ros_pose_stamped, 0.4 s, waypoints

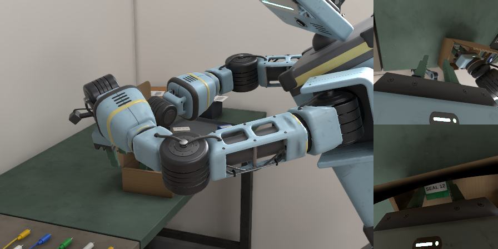R 616 40 19, 25 -1 -97, 0 -100 1, 54. L 605 215 149, 7 -43 -90, -3 -90 43, 36. Base. Camera -55 1475 680, 34 -89 -30, -94 -35 -1
right_pose: {position: {x: 0.6162, y: 0.0404, z: 0.0193}, orientation: {x: 0.992, y: 0.001, z: 0.126, w: 0.003}}
right_gripper: {position: 0.0540}
left_pose: {position: {x: 0.6050, y: 0.2147, z: 0.1489}, orientation: {x: 0.974, y: -0.005, z: 0.035, w: 0.222}}
left_gripper: {position: 0.0361}
base: {forward: 0.0000, left: 0.0000, turn_left: 0.000}

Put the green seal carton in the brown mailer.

right_pose: {position: {x: 0.6161, y: 0.0404, z: 0.0208}, orientation: {x: 0.992, y: 0.001, z: 0.126, w: 0.003}}
right_gripper: {position: 0.0679}
left_pose: {position: {x: 0.6048, y: 0.2147, z: 0.1488}, orientation: {x: 0.974, y: -0.005, z: 0.035, w: 0.223}}
